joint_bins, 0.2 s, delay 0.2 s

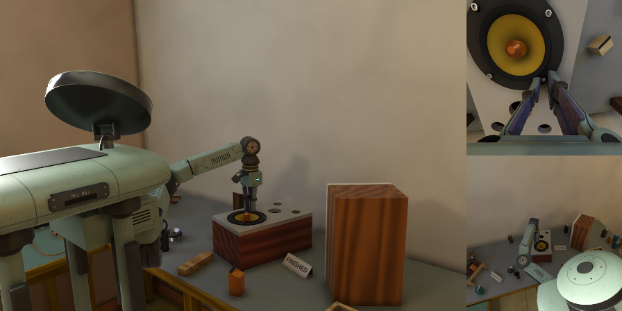R joints -49 104 77 78 79 105 159, 792 82 172, 0 0 -100, 20 98 0, 13. Torso joints 604. Base. Camera -332 -899 701, 71 67 -21, 69 -73 -3

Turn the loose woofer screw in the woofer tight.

127 132 132 128 124 125 47 28 128 128 128 128
